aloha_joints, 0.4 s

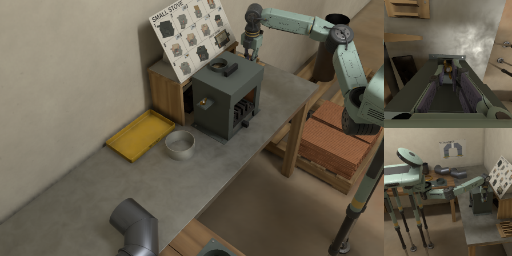R joints 52 111 -89 75 -69 96 112, 798 -128 231, 0 1 -100, -100 -4 0, 16. Torso joints 614. Base. Camera 20 1135 1266, 48 -52 -71, -76 -65 -4
[0.912, 1.944, -1.553, 1.301, -1.206, 1.684, 1.946, 0.13, 0.614, 0.000, 0.000, 0.000]

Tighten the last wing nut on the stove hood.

[0.910, 1.972, -1.591, 1.299, -1.178, 1.662, 2.294, 0.00, 0.614, 0.000, 0.000, 0.000]
